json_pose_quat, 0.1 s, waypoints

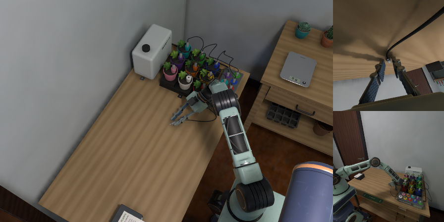R 488 -317 24, 45 62 -64, -81 59 0, 24. Base. Camera 179 416 1511, 22 -44 -87, -89 -46 0
{"arm": {"position": [0.488, -0.317, 0.024], "rotation": [0.377, -0.409, 0.808, 0.194], "gripper": 0.024}, "base": [0.000, 0.000, 0.000]}

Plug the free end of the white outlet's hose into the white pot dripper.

{"arm": {"position": [0.489, -0.315, 0.023], "rotation": [0.377, -0.410, 0.808, 0.193], "gripper": 0.000}}
